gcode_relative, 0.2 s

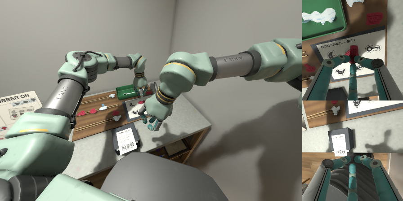R 335 100 201, -1 32 -95, 4 -94 -33, 13, tips 0 -15 147, 12 7 147, -12 7 147. L 627 251 83, 1 0 -100, 81 -58 1, 14, tips 0 13 146, 13 -8 146, -15 -7 146. Base. Camera 107 25 539, 71 21 -67, 28 -96 0

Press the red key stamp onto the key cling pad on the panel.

T2 G91 G1 X4.1 Y-6.5 Z-1.1 A-0.1 B0.3 C-15.8 S0.0
